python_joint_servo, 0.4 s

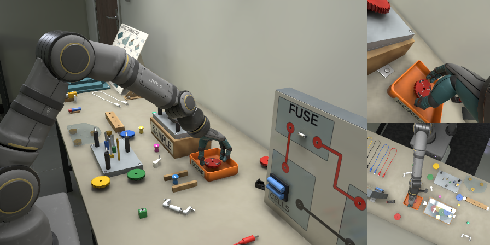R joints -21 28 -6 99 -23 18 36, 583 129 829, 0 -1 -100, 100 0 0, 53, tips 13 7 105, 18 72 106, 3 72 105. Torso joints 443. Base. Camera 151 -629 1321, 38 84 -40, 91 -41 -1
arm.servo_j([-0.371, 0.488, -0.112, 1.726, -0.404, 0.319, 0.629])
arm.gripper.move(0.053)
arm.move_thumb(0.013, 0.007, 0.105)
arm.move_index(0.018, 0.072, 0.106)
arm.move_middle(0.003, 0.072, 0.105)
torso.move(0.443)
base.move(0.000, 0.000, 0.000)

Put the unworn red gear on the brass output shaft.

arm.servo_j([-0.334, 0.455, -0.073, 1.692, -0.377, 0.384, 0.580])
arm.gripper.move(0.056)
arm.move_thumb(0.013, 0.004, 0.105)
arm.move_index(0.018, 0.074, 0.106)
arm.move_middle(0.003, 0.074, 0.105)
